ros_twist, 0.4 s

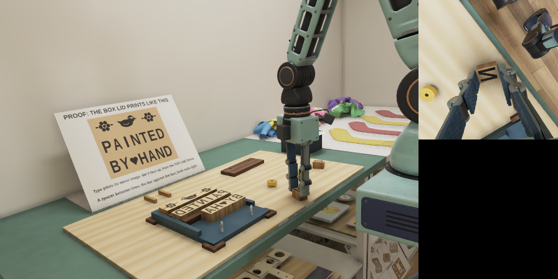R 320 -15 46, 0 0 -100, -92 40 0, 33. Base. Camera -134 728 379, 70 -68 -22, -71 -70 -8

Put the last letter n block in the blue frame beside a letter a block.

twist: {linear: {x: 0.008, y: 0.018, z: 0.081}, angular: {x: 0.00, y: 0.00, z: 0.02}}
gripper: {position: 0.027}
cmd_vel: {linear: {x: 0.000, y: 0.000}, angular: {z: 0.000}}
